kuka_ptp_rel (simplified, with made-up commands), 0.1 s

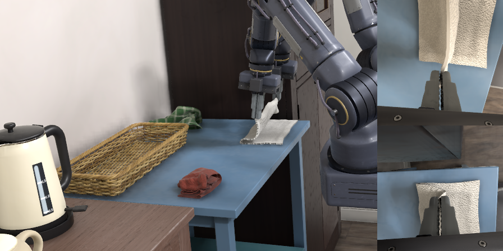R joints -32 22 -55 117 -12 32 78, 405 -354 872, 16 -15 -98, -99 -3 -15, 3. L joints -39 53 15 88 -40 58 -15, 403 -132 871, 16 3 -99, -99 0 -16, 2. Torso joints 449. Base. Camera -159 1558 1337, 41 -88 -26, -91 -39 -10

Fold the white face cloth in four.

R: PTP_REL {A1 0.97, A2 -0.58, A3 -0.57, A4 3.64, A5 -0.75, A6 -4.81, A7 -0.59}
R: GRIP(0.0)
L: PTP_REL {A1 -1.97, A2 0.16, A3 -1.02, A4 2.99, A5 -1.70, A6 -2.83, A7 3.64}
L: GRIP(0.0)
